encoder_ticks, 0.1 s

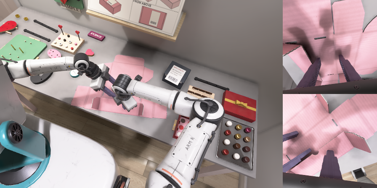R joints 82 21 -103 103 -107 74 -62, 420 -39 829, 12 3 -99, -54 -84 -9, 0. L joints 58 36 -75 93 -102 56 -28, 489 35 819, 12 -53 -84, 98 21 1, 57. Torso joints 375. Base. Camera 90 -191 1601, 48 11 -87, 34 -94 7
2986,2291,880,3223,830,2892,1346,0,2703,2454,1191,3109,893,2689,1732,57,375,0,0,2048

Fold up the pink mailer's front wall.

2983,2298,874,3210,826,2890,1336,0,2697,2446,1181,3097,882,2688,1729,58,374,0,0,2048
